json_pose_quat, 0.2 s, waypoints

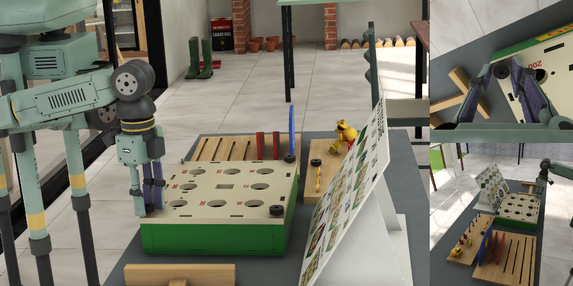R 471 -392 104, 0 0 -100, 36 93 0, 34. Base. Camera 876 -1640 611, -20 94 -29, 98 18 -7
{"arm": {"position": [0.471, -0.392, 0.104], "rotation": [0.002, 0.185, 0.983, -0.001], "gripper": 0.034}, "base": [0.000, 0.000, 0.000]}

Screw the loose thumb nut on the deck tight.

{"arm": {"gripper": 0.000}}
